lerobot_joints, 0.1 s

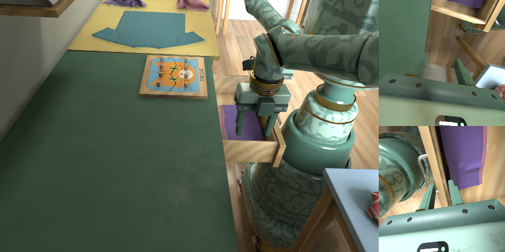R joints 50 18 -105 110 69 -98 46, 222 -33 773, 1 0 -100, 100 -6 1, 30. L joints 71 56 -100 116 87 -83 -2, 362 254 860, 0 0 -100, -100 4 0, 60. Torso joints 385. Base. Camera 577 760 1307, -9 -76 -65, -100 7 5
{"right_j1.pos": 50.0, "right_j2.pos": 18.1, "right_j3.pos": -105.5, "right_j4.pos": 110.3, "right_j5.pos": 68.6, "right_j6.pos": -98.5, "right_j7.pos": 45.9, "right_grip.pos": 27, "left_j1.pos": 71.0, "left_j2.pos": 56.1, "left_j3.pos": -100.4, "left_j4.pos": 116.0, "left_j5.pos": 87.1, "left_j6.pos": -82.9, "left_j7.pos": -2.4, "left_grip.pos": 55, "t1.pos": 385.4, "forward.pos": 0.0, "left.pos": 0.0, "turn_left.pos": 0.0}

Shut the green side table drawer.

{"right_j1.pos": 49.6, "right_j2.pos": 18.0, "right_j3.pos": -105.7, "right_j4.pos": 110.4, "right_j5.pos": 68.2, "right_j6.pos": -98.6, "right_j7.pos": 46.4, "right_grip.pos": 27, "left_j1.pos": 71.0, "left_j2.pos": 56.1, "left_j3.pos": -100.4, "left_j4.pos": 116.0, "left_j5.pos": 87.1, "left_j6.pos": -82.9, "left_j7.pos": -2.4, "left_grip.pos": 55, "t1.pos": 385.4, "forward.pos": -0.1, "left.pos": 0.0, "turn_left.pos": 0.0}
